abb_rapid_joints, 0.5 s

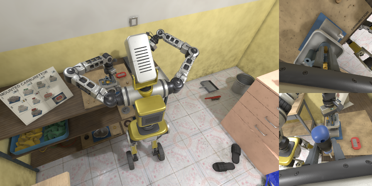R joints 111 48 -92 90 -26 76 -61, 415 -87 353, -23 80 -55, 96 27 -1, 32. L joints 120 48 -112 115 108 -83 2, 390 187 179, 0 0 -100, -87 -50 0, 11. Torso joints 421. Base. Camera -554 189 1057, 63 -16 -76, -27 -96 -1
T_ROB_R: MoveAbsJ [111.4,48.3,-91.6,90.3,-25.8,76.1,-61.3], vmax, fine, tool0;
T_ROB_R: g_MoveTo 32.5;
T_ROB_L: MoveAbsJ [120.0,48.1,-111.6,114.8,108.4,-83.3,1.5], vmax, fine, tool0;
T_ROB_L: g_MoveTo 10.8;
Set_torso [421.3];
Set_base [0.0,0.0,0.0];

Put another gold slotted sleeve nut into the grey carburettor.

T_ROB_R: MoveAbsJ [111.3,48.3,-91.6,90.3,-25.8,76.1,-61.4], vmax, fine, tool0;
T_ROB_R: g_MoveTo 22.5;
T_ROB_L: MoveAbsJ [115.4,48.8,-106.5,114.6,106.2,-86.1,-57.3], vmax, fine, tool0;
T_ROB_L: g_MoveTo 0.0;
Set_torso [422.4];
